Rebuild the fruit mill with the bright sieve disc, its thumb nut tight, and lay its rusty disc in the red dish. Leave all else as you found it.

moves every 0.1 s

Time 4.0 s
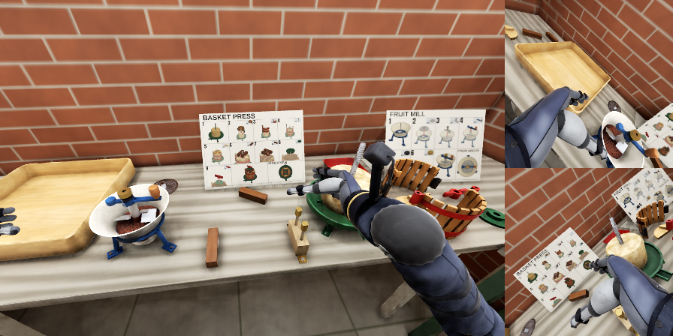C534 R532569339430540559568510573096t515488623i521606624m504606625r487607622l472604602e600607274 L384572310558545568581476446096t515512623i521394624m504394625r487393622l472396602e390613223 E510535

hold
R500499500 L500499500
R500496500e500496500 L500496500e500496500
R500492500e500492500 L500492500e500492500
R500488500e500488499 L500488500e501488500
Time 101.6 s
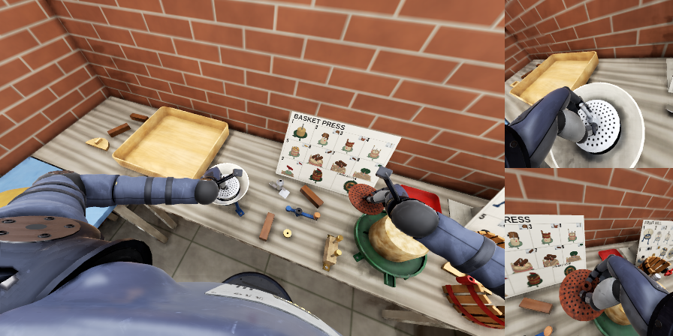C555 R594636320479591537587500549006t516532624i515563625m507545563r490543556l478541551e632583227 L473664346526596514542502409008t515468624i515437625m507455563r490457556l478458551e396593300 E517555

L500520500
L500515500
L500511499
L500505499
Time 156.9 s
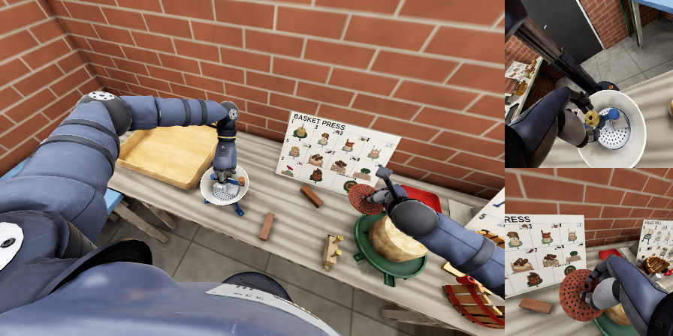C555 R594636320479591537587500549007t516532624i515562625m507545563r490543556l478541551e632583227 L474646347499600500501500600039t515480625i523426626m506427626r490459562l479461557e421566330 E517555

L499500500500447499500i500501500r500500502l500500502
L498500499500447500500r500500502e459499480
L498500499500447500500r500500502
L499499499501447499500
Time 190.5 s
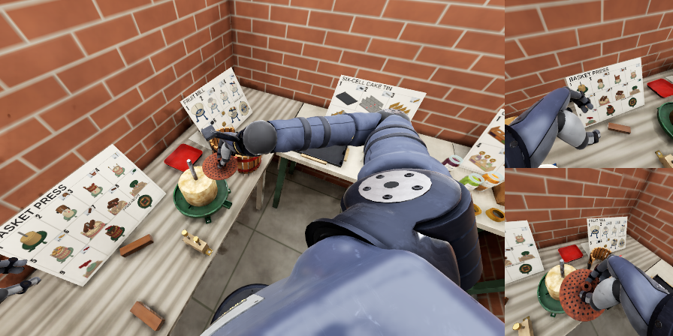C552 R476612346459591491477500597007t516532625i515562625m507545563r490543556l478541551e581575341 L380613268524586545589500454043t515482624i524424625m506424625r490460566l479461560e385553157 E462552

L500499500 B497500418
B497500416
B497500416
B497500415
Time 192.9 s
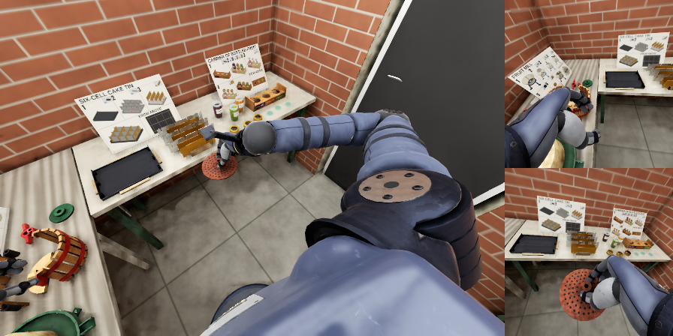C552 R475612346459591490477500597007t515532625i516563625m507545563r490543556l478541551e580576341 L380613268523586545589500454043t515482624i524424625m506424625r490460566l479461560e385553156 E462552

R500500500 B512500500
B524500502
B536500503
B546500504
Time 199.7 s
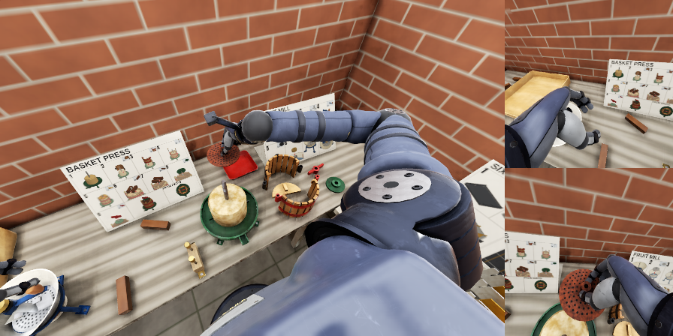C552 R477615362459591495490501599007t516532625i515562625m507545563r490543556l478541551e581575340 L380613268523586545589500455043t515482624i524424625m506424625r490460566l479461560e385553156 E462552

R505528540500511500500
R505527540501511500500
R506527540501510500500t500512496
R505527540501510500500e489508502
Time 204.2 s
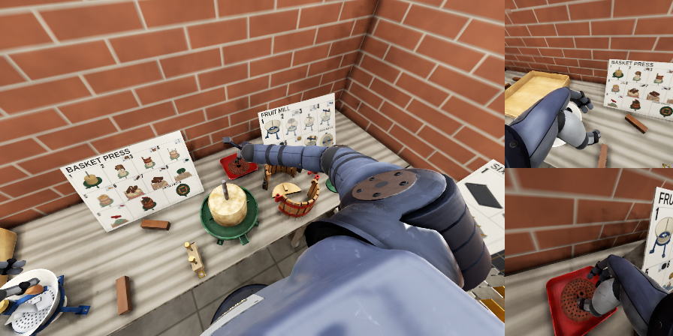C552 R484674405460590514530499595025t515518625i515575625m507543571r490541561l479540556e562599336 L380613268523586545589500455043t515482624i524424625m506424625r490460566l479461560e385553156 E462552

R515460476r500500502l500500502e536477502
R515459475l500500502
R515460475m500500501r500500502
R515460475
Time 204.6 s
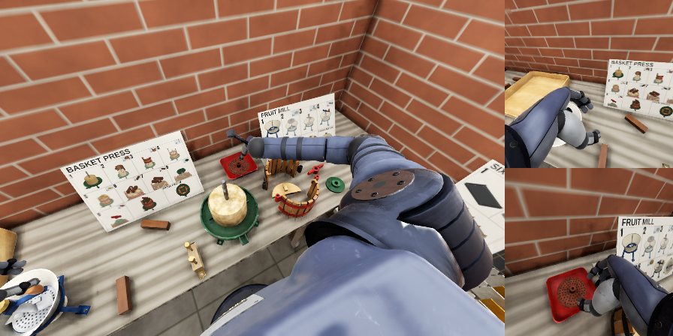C552 R491653393460590514530498595027t515518624i515576625m507544574r490541564l479539559e576589336 L380614268523586545589500455043t515482624i524424625m506424625r490460566l479461560e385553156 E462552

R514460475
R514460475r500499501
R515460475
R515460476e522471497
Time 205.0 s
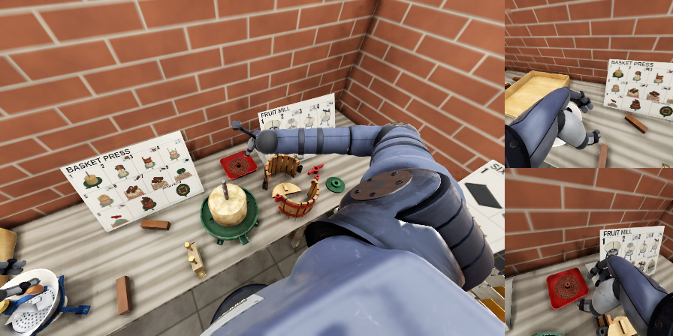C552 R497638383460590514530498596027t515518624i515576625m507544574r490541565l479539559e588579335 L380614268523586545589500455043t515482624i524424625m506424625r490460566l479461560e385553156 E462552

R514462477e520470497
R513464479
R510472483
R506481489
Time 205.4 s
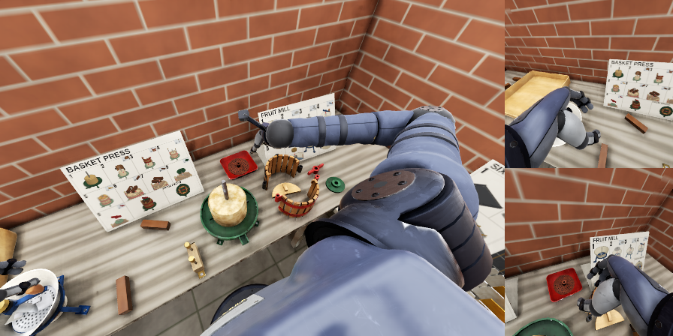C552 R503620373460590514530499596027t515518624i515576625m507544574r490540566l479539559e595568333 L380613268523586545589500455043t515482624i524424625m506424625r490460566l479461560e385553157 E462552

R503491495
hold
hold
hold
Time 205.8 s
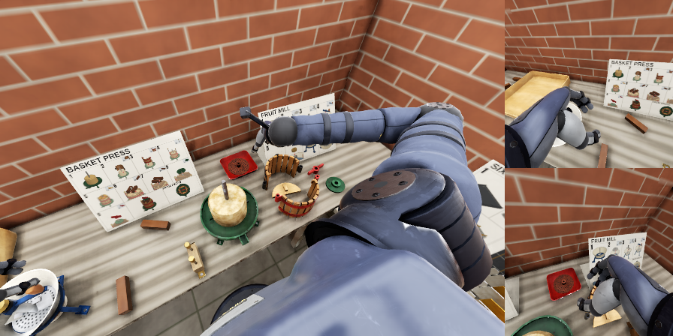C552 R504618371460591513529499596027t515518624i515576625m507544574r490540566l479539559e596566333 L380613268523586545589500455043t515482624i524424625m506424625r490460566l479461560e385553156 E462552

hold
hold
hold
hold
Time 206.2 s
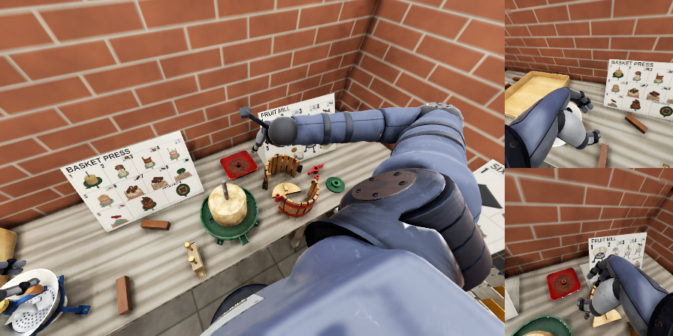C552 R504618371460590513529499596027t515518624i515576625m507544574r490540566l479539559e596566333 L380613268523586545589500455043t515482624i524424625m506424625r490460566l479461560e385553156 E462552

hold
hold
hold
hold
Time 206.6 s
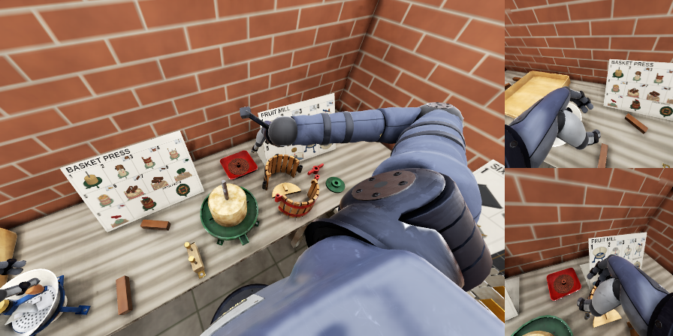C552 R504618371460591513529499596027t515518624i515576625m507544574r490540566l479539559e596566333 L380613268523586545589500455043t515482624i524424625m506424625r490460566l479461560e385553156 E462552

done
